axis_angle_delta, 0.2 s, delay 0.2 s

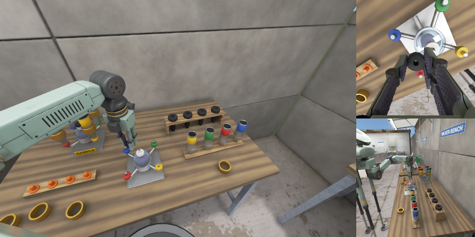R 630 62 181, 0 0 -100, -52 -85 0, 27. Base. Head -17 40. Camera 237 -25 598, 73 -22 -64, -29 -96 0

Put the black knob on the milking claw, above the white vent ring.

position: -1.2 -2.7 -0.1; rotation: -0.02 0.01 1.00 15.3; gripper: 1.9
base: 0.0 0.0 0.0
